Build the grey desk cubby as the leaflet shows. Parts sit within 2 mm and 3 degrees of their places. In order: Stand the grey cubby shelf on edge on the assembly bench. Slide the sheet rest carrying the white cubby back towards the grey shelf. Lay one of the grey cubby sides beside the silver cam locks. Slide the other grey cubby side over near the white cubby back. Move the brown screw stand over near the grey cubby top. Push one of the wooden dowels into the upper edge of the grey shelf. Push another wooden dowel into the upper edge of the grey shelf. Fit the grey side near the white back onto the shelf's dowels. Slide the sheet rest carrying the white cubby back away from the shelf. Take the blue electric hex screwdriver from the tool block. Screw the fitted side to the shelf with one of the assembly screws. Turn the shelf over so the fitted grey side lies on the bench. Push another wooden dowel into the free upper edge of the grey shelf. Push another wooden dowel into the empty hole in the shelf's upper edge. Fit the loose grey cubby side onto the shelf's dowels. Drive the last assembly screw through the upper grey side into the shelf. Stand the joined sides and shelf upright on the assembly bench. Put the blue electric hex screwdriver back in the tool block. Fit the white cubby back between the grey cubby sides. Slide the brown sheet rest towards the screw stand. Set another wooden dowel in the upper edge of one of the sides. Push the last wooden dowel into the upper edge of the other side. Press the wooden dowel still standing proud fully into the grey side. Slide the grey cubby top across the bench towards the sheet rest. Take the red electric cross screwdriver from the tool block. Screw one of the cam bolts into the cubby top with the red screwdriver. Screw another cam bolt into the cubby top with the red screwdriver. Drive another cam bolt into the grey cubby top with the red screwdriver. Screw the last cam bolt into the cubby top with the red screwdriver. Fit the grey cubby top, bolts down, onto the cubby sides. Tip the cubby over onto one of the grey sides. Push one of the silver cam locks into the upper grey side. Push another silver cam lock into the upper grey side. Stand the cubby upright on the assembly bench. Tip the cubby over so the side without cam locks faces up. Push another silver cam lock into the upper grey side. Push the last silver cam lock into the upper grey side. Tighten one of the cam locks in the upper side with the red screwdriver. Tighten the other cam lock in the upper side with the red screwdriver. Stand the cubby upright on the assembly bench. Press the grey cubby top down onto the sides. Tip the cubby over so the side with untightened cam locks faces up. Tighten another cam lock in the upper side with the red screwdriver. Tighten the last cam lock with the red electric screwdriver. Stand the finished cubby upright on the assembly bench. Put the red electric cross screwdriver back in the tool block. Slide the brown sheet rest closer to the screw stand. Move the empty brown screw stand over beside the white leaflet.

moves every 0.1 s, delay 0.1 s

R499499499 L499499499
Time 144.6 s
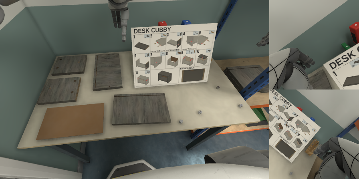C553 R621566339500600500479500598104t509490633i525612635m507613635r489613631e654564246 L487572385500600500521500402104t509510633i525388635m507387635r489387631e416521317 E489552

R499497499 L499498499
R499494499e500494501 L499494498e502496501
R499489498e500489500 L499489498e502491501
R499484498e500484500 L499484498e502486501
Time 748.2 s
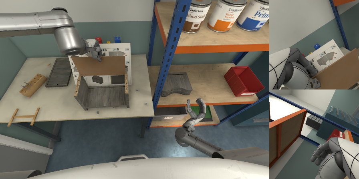C556 R590667341491479597600499509046t514520634i525582635m506582635r488583632e616629242 L453615375511599511500511401000t517457633i525444635m508445634r489446630e375539304 E495556

Lt502451466
Lt502451466
Lt502451466
Lt502451466
Lt502451466
L500499499t502451466
L501498499t502451466
L501497499t502451466
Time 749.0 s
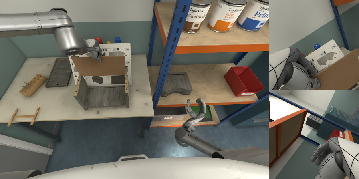C556 R590667341491479597600499509046t514520634i525582635m506582635r488583632e617629242 L453615375511599510500511401000t517457633i525444635m508445634r489446630e375539304 E495556

L501498498500499498500t502451467m498513493
Lt502451467
L500499498500500498500t502451466m499514492
L500499499t502451466
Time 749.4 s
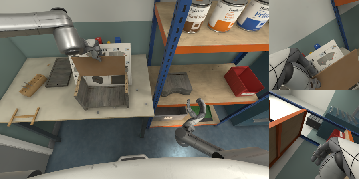C556 R590667341491479597600499509046t514520634i525582635m506582635r488583632e617629242 L454615375512599510501510401000t517457633i525444635m503445634r489447630e375539303 E495556

Lt502451467
Lt502451467
L500500500500501499500t502451466
Lt502451466
Lt502451466
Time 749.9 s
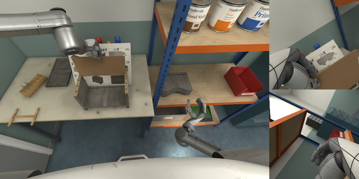C556 R590667341491479597600499509046t514520634i525582635m506582635r488583632e617629242 L453615375513599510500510401000t517457633i525444635m505445634r489447630e375539303 E495556

Lt502451467
L501500499501500499500t502451467
L501500498t502451467
Lt502451466i491535477
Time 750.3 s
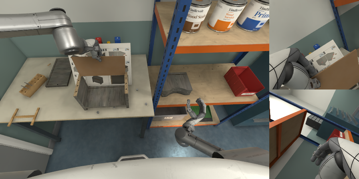C556 R590667341491479597600499509046t514520634i525582635m506582635r488583632e617629242 L454615375513599510500511401000t517457633i525444635m505445634r489447630e375539303 E495556

L500499498500499499500t502451466
Lt502451467
L499500498t502451466
L499501499500500498500t502451466
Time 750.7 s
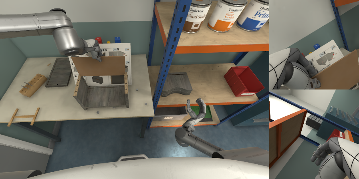C556 R590667341491479597600499509046t514520634i525582635m506582635r488583632e617629242 L453615375513599510500511401000t517457633i525444635m505445634r489447630e375540303 E495556

L498502499t501451466
L497502499t501451466
L497501499t501451466
Lt501451466
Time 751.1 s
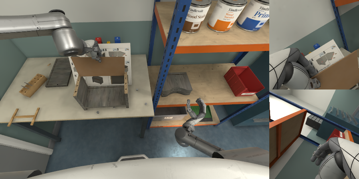C556 R590667341491479597600499509046t514520634i525582635m506582635r488583632e616629242 L453616375514598510500510401000t517457633i525444636m505445634r489447630e374540303 E495556

L499500499t501451466i491535476
Lt501451466
Lt501451466
R492498496499499500500 Lt501451466
R479497491497497499500 Lt501451466
R465496486495494498500 Lt501451466
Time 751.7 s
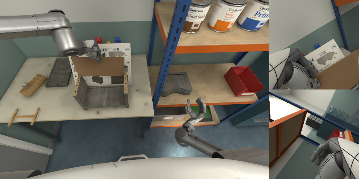C556 R589667340490479597600499510046t514520634i525582635m506582635r488583632e616629242 L452616375514598510500510401000t517457633i525444635m505445634r489447630e374540302 E495556

R455495483494492497500e497502494 Lt501451466
R450495482493492497500e495503495 Lt501451466
R449495482493491497500e493504495 Lt501451466
R448495481493491497500e492505495 L500500499t501451466
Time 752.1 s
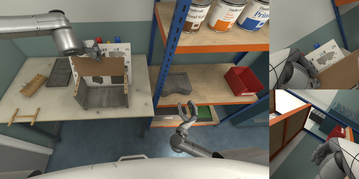C556 R572666334481488597598497519046t514520634i525582635m506582635r488583631e615630239 L453616375514598510500510401000t517457633i525444635m505445634r489447630e374540303 E495556

R448494481493491497500 Lt501451466
R449494482493491497500 Lt501451466
R450494482493491497500 Lt501451466
R449495482493491497500e486508499 Lt501451466
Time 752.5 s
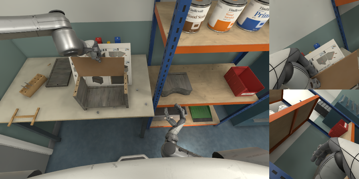C556 R551664327469500595595496531046t514520634i525582635m506582635r488583632e611632236 L453616375514598510500510401000t517457633i525444635m505446634r489447630e374540303 E495556

R449495482493491497500e485509502 Lt501451466
R449494485493491498500e482510503 Lt501451466
R448494489493491500500e479511504 Lt501451466
R447494493492491501500e476512507 Lt501451466
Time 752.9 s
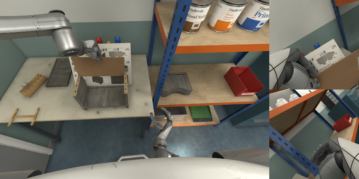C556 R529663320458511590590496542046t514520634i525582635m506582635r488583631e604636235 L453616375514598510500510401000t517457633i525444635m505446634r489447630e374540303 E495556

R447494496492492502500e473512510 Lt501451466
R447493498492492504500e471512512 Lt501451466
R447493500492492505500e469511514 Lt501451466
R447493501492492505500e468510515 Lt501451466
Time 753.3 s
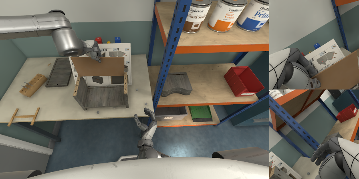C556 R507661317448520583585504552046t514520634i525582635m506582635r488583631e593641238 L453616375514598510500510401000t517457633i525444635m505446634r489447630e374540303 E495556

R447494501492492504500e466509516 Lt501451466
R447493503492491504500e466508518 Lt501451466
R447492505492491505500e465506520 Lt501451466
R451489510492490505500e469503526 Lt501451466
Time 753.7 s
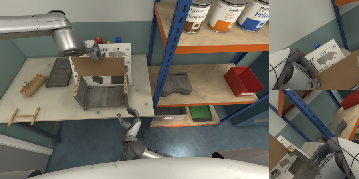C556 R484659318438525575579516560046t514520634i525582635m506582635r488583631e578645243 L453616375515598510500510401000t517457633i525444635m505446634r489447630e374540303 E495556

R456485518493489505500e476500534 Lt501451466
R465482525495488505500 L501499499500501499500t501451466
R476482528496489505500 Lt501451466
R486483527498491504500 Lt501451466
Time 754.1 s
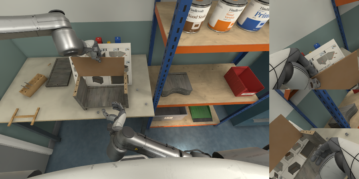C556 R464653324426527562568527569046t514520634i525582635m506582635r488583631e568646255 L453616375515598510500510401000t517457633i525444635m505446634r489447630e374540303 E495556

R492486522499493503500 Lt501451466
R496490514500495501500 Lt501451466i491536475
R500495506 Lt501451466
R502498501500499500500 Lt501451466
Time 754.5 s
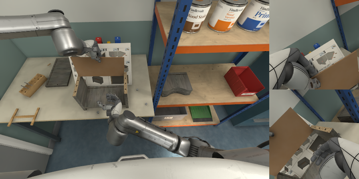C556 R459648332419525554559531574046t514520634i525582635m506582635r488583631e567644266 L453616375515598510500510401000t517457633i525444635m505446634r489447630e374540302 E495556

Lt501451466
Lt501451466
L502499499t501451466
L502498499t501451466
L503497500501500499500t501451466
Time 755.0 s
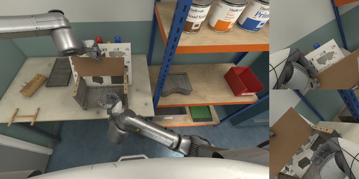C556 R459648333419525553558531575046t514520634i525582635m506582635r488583631e568643267 L453616375515598510500510401000t517457633i525444635m505446634r489447630e374540302 E495556

L503496500t501451466
L502496500501501498500t501451466
L501496500500501497500t501450466
R501499499 L501497499500501497500t501450466
